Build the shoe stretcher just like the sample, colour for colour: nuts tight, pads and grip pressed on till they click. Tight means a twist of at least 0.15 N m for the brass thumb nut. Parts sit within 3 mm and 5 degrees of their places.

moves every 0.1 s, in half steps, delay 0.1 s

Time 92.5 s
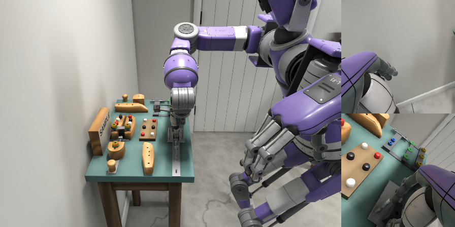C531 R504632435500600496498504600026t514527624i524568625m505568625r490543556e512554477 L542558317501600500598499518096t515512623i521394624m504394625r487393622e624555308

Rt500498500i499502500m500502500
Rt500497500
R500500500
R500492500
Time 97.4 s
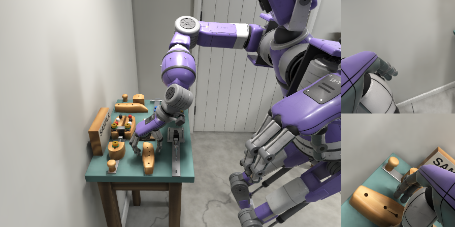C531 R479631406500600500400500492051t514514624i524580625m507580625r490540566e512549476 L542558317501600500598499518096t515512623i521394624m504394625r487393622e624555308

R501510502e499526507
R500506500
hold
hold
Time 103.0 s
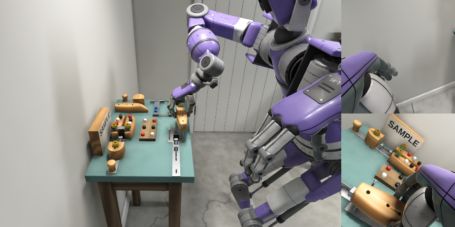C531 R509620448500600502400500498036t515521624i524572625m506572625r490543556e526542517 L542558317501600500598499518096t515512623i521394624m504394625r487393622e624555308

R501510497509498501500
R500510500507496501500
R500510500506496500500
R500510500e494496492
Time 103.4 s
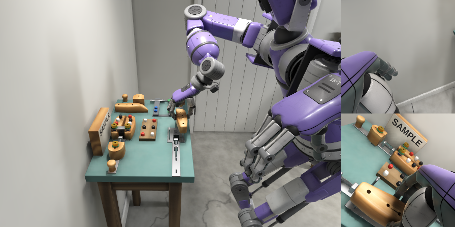C531 R509622448500600507400500496036t515521624i524572625m506572625r490543556e524543514 L542558317501600500598499518096t515512623i521394624m504394625r487393622e624555308

R500512500502498499500
R500512500
R500512500500498500500
R503510501500500500500
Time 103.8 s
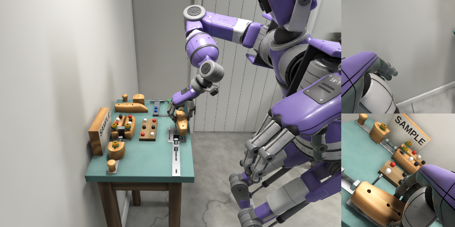C531 R509625448500600508400500495036t515521624i524572625m506572625r490543556e523544513 L542558317501600500598499518096t515512623i521394624m504394625r487393622e624555308

R504510500500504500500
R504510500500508500500
R504510500500510500500
R506508500500510500500
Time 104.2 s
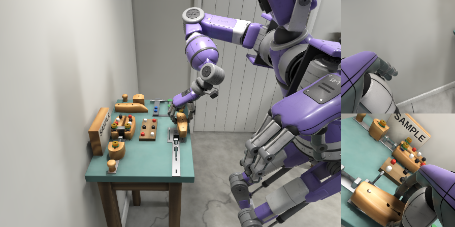C531 R510627448500600507400500500036t515521624i524572625m506572625r490543556e522546512 L542558317501600500598499518096t515512623i521394624m504394625r487393622e624555308

R506510500502510499500
R504510500502508499500
R503510501500506500500
R503510501500506500500
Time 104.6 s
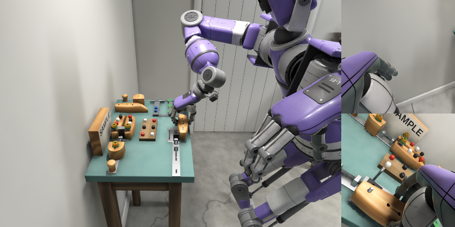C531 R511629448501600508400500506036t515521624i524572625m506572625r490543556e520548509 L542558317501600500598499518096t515512623i521394624m504394625r487393622e624555308

R502510499500504500500
R500510500500504500500
R500512500500504500500
R500510500
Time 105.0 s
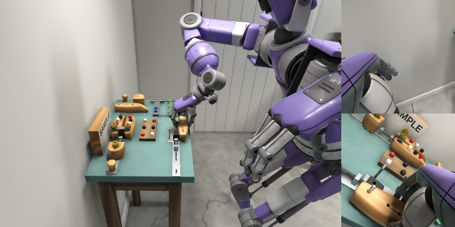C531 R511632448501600507400500510036t515521624i524572625m506572625r490543556e520551508 L542558317501600500598499518096t515512623i521394624m504394625r487393622e624555308

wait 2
R500500500t502520495i498489498m500490497
Rt500508499i499496500m500496499
Rt500499500i500501500m500501500
Rt500499500m500501500
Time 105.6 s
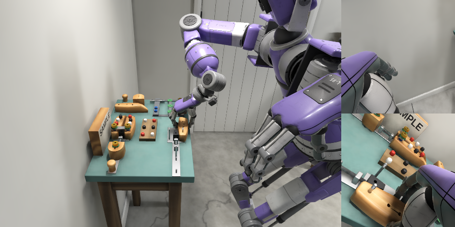C531 R511632448501600507400500510037t514520624i523573625m506573625r490543556e519551508 L542558317501600500598499518096t515512623i521394624m504394625r487393622e624555308

Rt500499500i501502500m500502500
Rt500498500i500502500m500502500
Rt500495500i500505500m500505500r500500501
Rt500494500i500505500r500498505
R500500500500502500500t500496500r500499505
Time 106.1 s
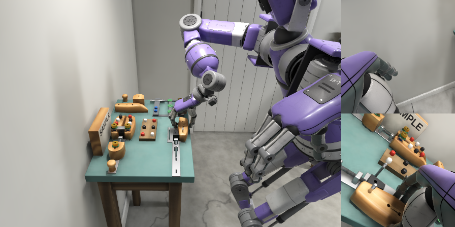C531 R511632448501600508400500510048t514515624i524578625m506578625r490543557e519551508 L542558317501600500598499518096t515512623i521394624m504394625r487393622e624555308

Rr500499505
R500498500r500499505
R500486500r500499505
R498472501
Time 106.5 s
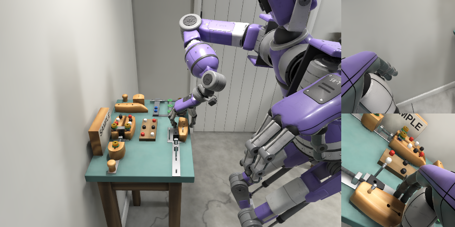C531 R511631448501600508401500511051t514513624i524580625m506579625r490541564e519550508 L542558317501600500598499518096t515512623i521394624m504394625r487393622e624555308

R488464507500506500500
R473464518500518500500
R447478535499534503500
R425494549498548505500
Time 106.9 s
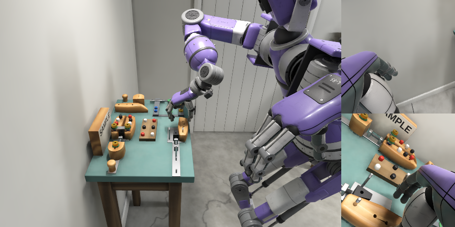C531 R505624452501600507403499524051t514513624i524580625m506579625r490541566e522546512 L542558317501600500598499518096t515512623i521394624m504394625r487393622e624555308

R414504558497556503500e508504514
R412504559497558503500e503502507
R407504558498560505500 Le500500500
R409504558500560504500
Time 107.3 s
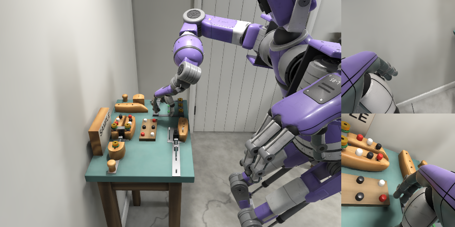C531 R486625465501600504422498562051t514513624i524580625m506579625r490541566e523547513 L542558317501600500598499518096t515512623i521394624m504394625r487393622e623555308

R411502557499558503500
R412504559497558503500
R408504560497558503500
R411504557497556503500
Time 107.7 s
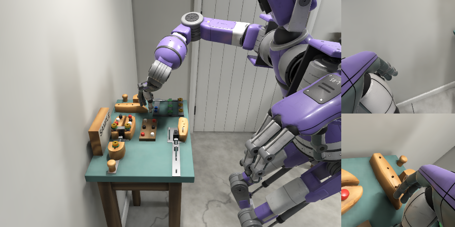C531 R467626477501600502455499589051t514513624i524580625m506579625r490541566e520550509 L542558317501600500598499518096t515512623i521394624m504394625r487393622e624555308

R415504555499554503500
R421502550499550503500
R440502538499538503500
R459502526499526503500
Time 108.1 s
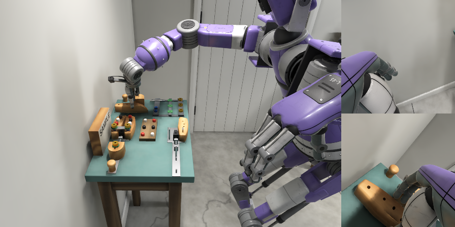C531 R451627487501600500490501599051t514513624i524580625m506579625r490541566e516556498 L542558317501600500598499518096t515512623i521394624m504394625r487393622e624555308

R479500513501512502500
R492500506501504502500
R498500501
hold
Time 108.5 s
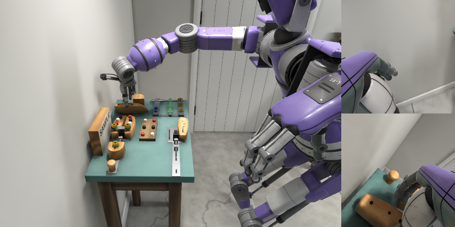C531 R448627489500600499496501600051t514513624i524580625m506579625r490541566e515558495 L542558317501600500598499518096t515512623i521394624m504394625r487393622e624555308

hold
R500504500
R500508500
R500510500
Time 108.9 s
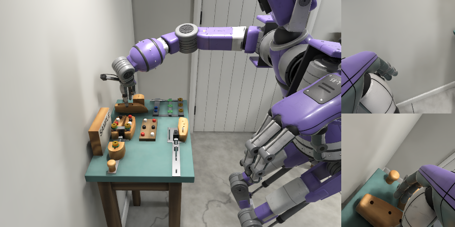C531 R448628489500600500496500600051t514513624i524580625m506579625r490541566e515558495 L542558317501600500598499518096t515512623i521394624m504394625r487393622e624555308

R500510500502500499500
R500510500
R500510500
R500510500
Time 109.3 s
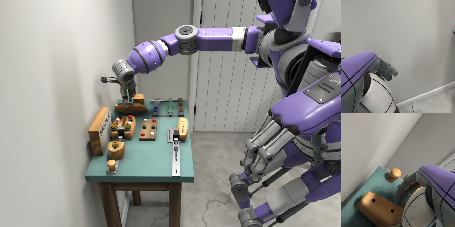C531 R448630489500600500496500600051t514513624i524580625m506579625r490541566e515559494 L542558317501600500598499518096t515512623i521394624m504394625r487393622e624555308

R500510500
R500508500
R501510502
R500510500
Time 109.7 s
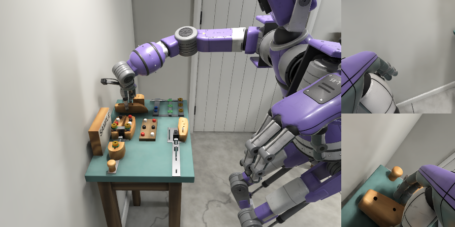C531 R448632489500600500496500600051t514513624i524580625m506579625r490541566e514561494 L542558317501600500598499518096t515512623i521394624m504394625r487393622e624555308

R500510500
hold
R500502500
hold
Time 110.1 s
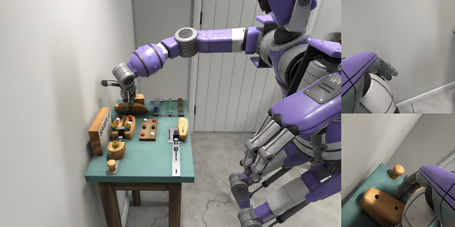C531 R448633489500600500496500600051t514513624i524580625m506579625r490541566e514561493 L542558317501600500598499518096t515512623i521394624m504394625r487393622e624555308

hold
Rt501505500i500495500m500495500
hold
Rt500505500i500495500m500495500
Rt500504500i500495500m500495500
Rt500499500i500495500m500495500
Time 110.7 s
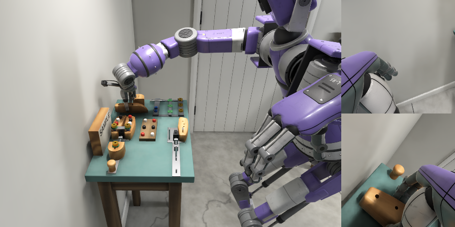C531 R448633489500600500496500600041t515518624i524574625m506573625r490541566e514561493 L542558317501600500598499518096t515512623i521394624m504394625r487393622e624555308

Ri500495500m500495500
Rt500505499i499499500m500498499
Rt501518497i499496499m500496498r500500498
Rt502527494i499492498m500492497r500500497
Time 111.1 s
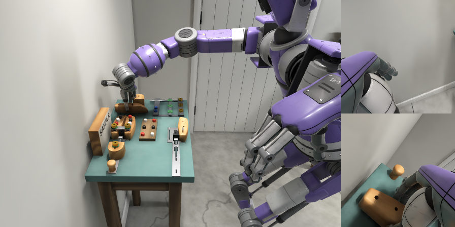C531 R448633489500600500496500600038t515518624i524572625m506572625r490541565e514561493 L542558317501600500598499518096t515512623i521394624m504394625r487393622e624555308

Rt502527493i499489497m499489496
R500492500i499486497m499486496r500500497
R500478500r500500497
R503456497500496500500
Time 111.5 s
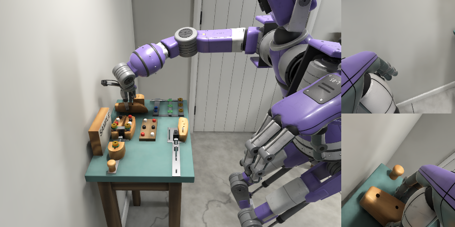C531 R448631489500600500496500600036t515520624i524572625m506572625r490541561e515560494 L542558317501600500598499518096t515512623i521394624m504394625r487393622e624555308

R511436491500490500500t502526493i498487497r500501497
R527432476500476500500
R549458456500454500500
R566480440500438500500m500487495r500501497
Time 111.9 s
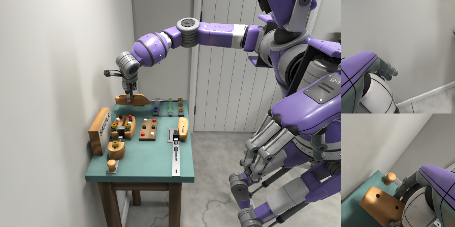C531 R454619484499600501477499597036t515520624i524571625m506571626r490542559e517551503 L542558317501600500598499518096t515512623i521394624m504394625r487393622e624555308

R574490434502432499500
R572490435501432497500
R572492433501432497500
R572494433501432497500
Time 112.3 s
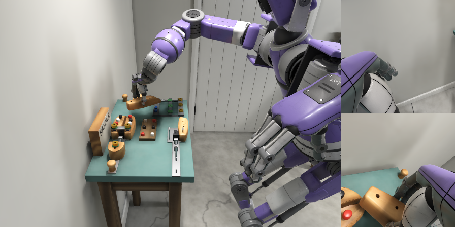C531 R469617470499600502433498574036t515520624i524571625m506571625r490543556e522545512 L542558317501600500598499518096t515512623i521394624m504394625r487393622e624555308

R572492433501432497500e514480518
R572492433501432497500e512478512
R572492433501432497500
R569492436500436496500
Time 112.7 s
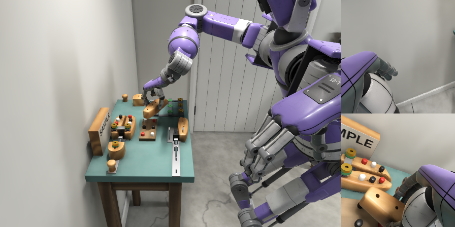C531 R484616456499600503405498533036t515520624i524571625m506571625r490543556e525542515 L542558317501600500598499518096t515512623i521394624m504394625r487393622e623555308

R566490440500438496500
R553496452499450498500
R534506468499466498500
R518512481499482498500
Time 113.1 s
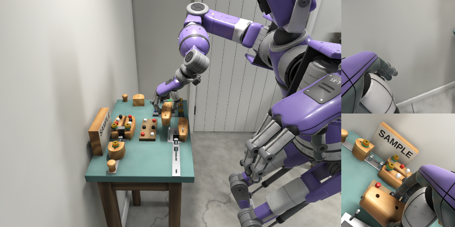C531 R496615445499600503400499496036t515520624i524571625m506571625r490543556e525541516 L542558317501600500598499518096t515512623i521394624m504394625r487393622e623555308

hold
R502502499500498500500
hold
hold
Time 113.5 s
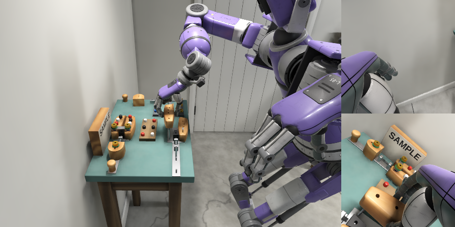C531 R497616445499600503400499493036t515520624i524571625m506571625r490543556e525541516 L542558317501600500598499518096t515512623i521394624m504394625r487393622e623555308

hold
R500500500497498499500
hold
R500500500499498498500
R500502500500498500500
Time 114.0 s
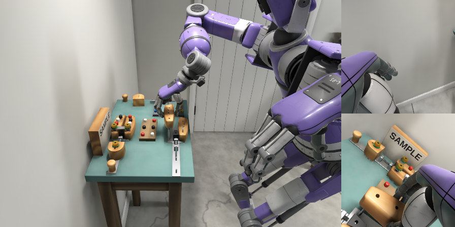C531 R497616445500600502400500491036t515520624i524571625m506571625r490543556e526542517 L542558317501600500598499518096t515512623i521394624m504394625r487393622e623555308

R500504500
R500506500
R500506500
R500506500
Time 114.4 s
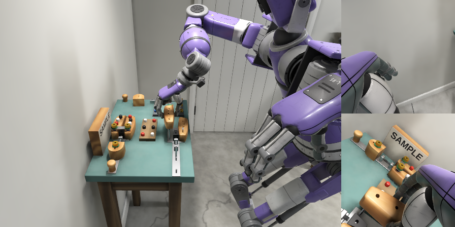C531 R497617444500600502400500491036t515520624i524571625m506571625r490543556e525543517 L542558317501600500598499518096t515512623i521394624m504394625r487393622e623555308

R498506501
hold
R503504501
hold
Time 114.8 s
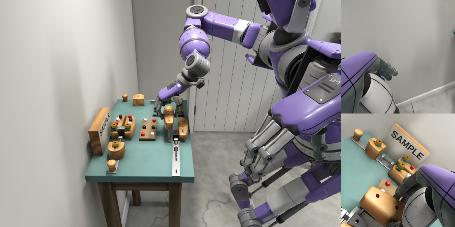C531 R497619445500600502400500491036t515520624i524571625m506571625r490543556e525543517 L542558317501600500598499518096t515512623i521394624m504394625r487393622e623555308

R502504499
Rt501526493i499487497
hold
R500500500
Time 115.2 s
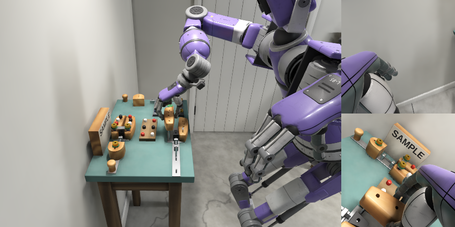C531 R497619445500600502400500491036t515520624i524571625m506571625r490543556e525544517 L542558317501600500598499518096t515512623i521394624m504394625r487393622e623555308

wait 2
R500502500502500499500
R500506500504500500500
R499508498506502500500
R499510498508504499500
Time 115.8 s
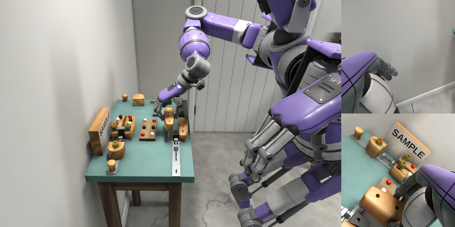C531 R497620445500600504400500491036t515520624i524571625m506571625r490543556e524544515 L542558317501600500598499518096t515512623i521394624m504394625r487393622e623555308

R501510497506504500500
R502510499507504501500
R500510500504504500500
R498512501503504501500
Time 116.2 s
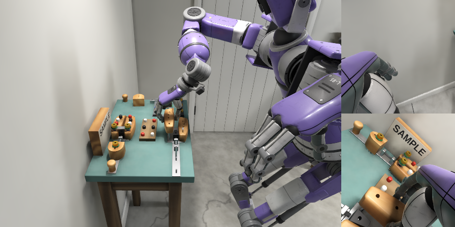C531 R497622444500600509400500494036t515520624i524571625m507571625r490543556e522545512 L542558317501600500598499518096t515512623i521394624m504394625r487393622e623555308

R500512500
R500510500500502500500
R500510500500500500500
R498510501500496500500
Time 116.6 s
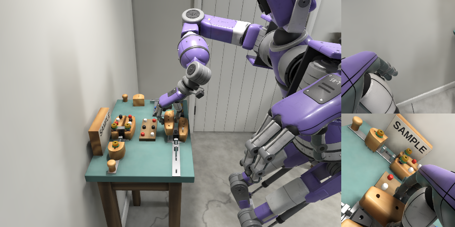C531 R497625444500600509400500496036t514520624i524571625m507571625r490543556e521547511 L542558317501600500598499518096t515512623i521394624m504394625r487393622e623555308

R498510501500494500500e501496502
R498510501500492500500
R497510499500492500500
R496512502500492500500
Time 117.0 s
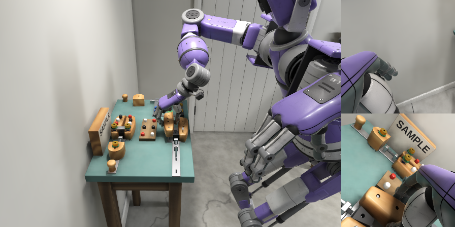C531 R496627444499600509400500491036t514520624i524571625m507571625r490543556e521547511 L542558317501600500598499518096t515512623i521394624m504394625r487393622e624555308

R496510502500492500500
R498510501500492500500
R497510499500494500500
R500510500500494500500
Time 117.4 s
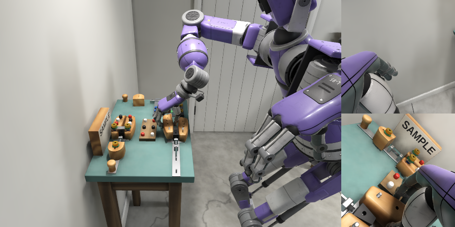C531 R496629444499600508401500485036t514520624i524571625m507571625r490543556e522548512 L542558317501600500598499518096t515512623i521394624m504394625r487393622e624555308

R500510500502494499500
R500512500500494500500
R500510500500496500500
hold
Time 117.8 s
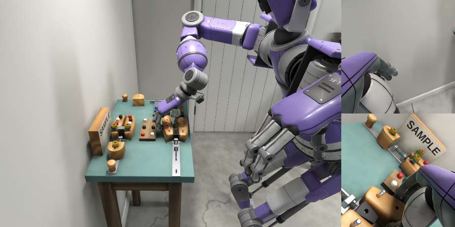C531 R495632444499600508402500481036t515520624i524571625m507571625r490543556e522549513 L542558317501600500598499518096t515512623i521394624m504394625r487393622e624555308

hold
hold
R502500499t501515498i499493499m499493498
Rt500501500i500499500m500499500
Rt500499500i500501500m500501500
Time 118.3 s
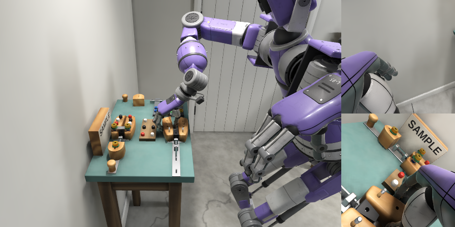C531 R496632444499600509402500481038t515519625i524572626m506572626r490543556e522549513 L542558317501600500598499518096t515512623i521394624m504394625r487393622e624555308

Rt500499500i500502500m501502500
Rt500499500i500502500m500502500
Rt500498500i500502500m500502500
Rt500496500i500503500m500503500
hold
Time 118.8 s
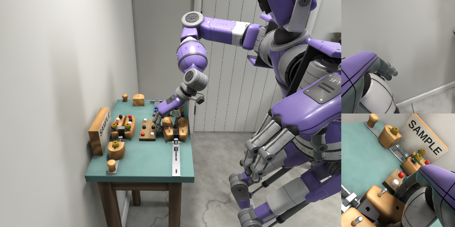C531 R496632444499600509402501481042t515517624i524575626m506575626r490543556e522549512 L542558317501600500598499518096t515512623i521394624m504394625r487393622e624555308

Rt500496500
hold
R500496500t500498499
R500486500
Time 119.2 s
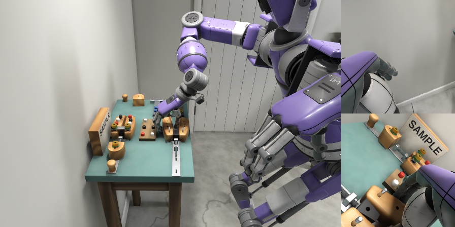C531 R496632444499600509402501481048t514514624i524577626m507577626r490543556e522549513 L542558317501600500598499518096t515512623i521394624m504394625r487393622e624555308

R502474504
R503468507t501502501r500498504
R503470512t501503501r500499505
R505480517r500500506
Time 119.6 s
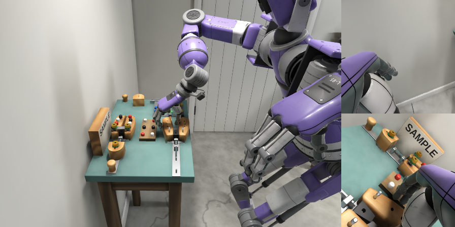C531 R496627445499600509402500481048t515514624i524577626m507577626r490541558e524545515 L542558317501600500598499518096t515512623i521394624m504394625r487393622e624555308

R504490516t500502500r500499506
R504496509
Rr500499503
hold
